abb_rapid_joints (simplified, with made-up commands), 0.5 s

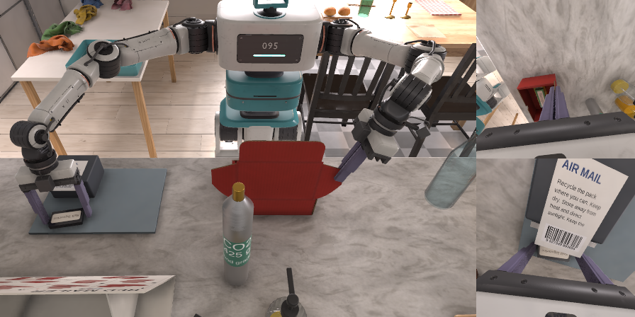R joints 98 54 -119 39 -64 72 -30, 568 -578 25, 17 4 -98, -19 98 1, 101. L joints 101 34 -88 71 -69 89 -52, 558 153 173, 0 -33 -95, 100 -1 1, 2. Torso joints 381. Base. Camera 1107 -127 776, -71 3 -70, 2 100 2
T_ROB_R: MoveAbsJ [98.3,53.8,-118.7,39.3,-64.2,71.7,-29.8], v10, fine, tool0;
T_ROB_R: g_MoveTo 101.1;
T_ROB_L: MoveAbsJ [101.3,34.4,-88.0,71.1,-69.0,89.0,-52.1], v10, fine, tool0;
T_ROB_L: g_MoveTo 1.7;
Set_torso [380.5];
Set_base [0.0,0.0,0.0];

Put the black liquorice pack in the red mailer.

T_ROB_R: g_MoveTo 95.1;
T_ROB_L: g_MoveTo 0.4;
